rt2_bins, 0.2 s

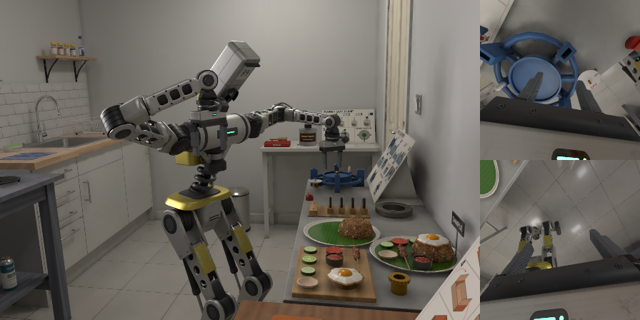R 300 -290 325, 0 0 -100, 0 -100 0, 110. L 280 532 117, 0 1 -100, -52 -85 -1, 64. Base. Camera 1190 -1188 534, -64 74 -19, 76 65 -4

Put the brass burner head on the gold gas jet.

0 128 128 128 128 128 128 0 128 128 128 128 128 128 106 129 128 127
